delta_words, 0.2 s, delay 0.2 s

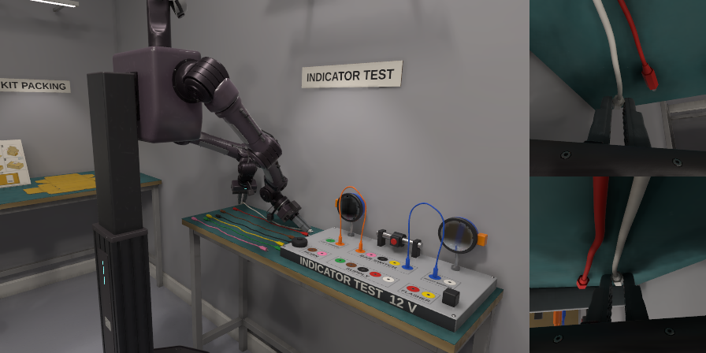R 173 501 1394, 71 60 -37, 46 0 89, 12. L -104 476 1693, -14 85 51, -96 0 -28, 12. Base. Camera 1316, 0 21 98, 100 -1 0

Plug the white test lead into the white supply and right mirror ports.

R right 1 near 1 tipaway 5 close 12 L right 4 up 3 near 4 tipnear 1 ccw 3 tipright 3 close 12 B500500500
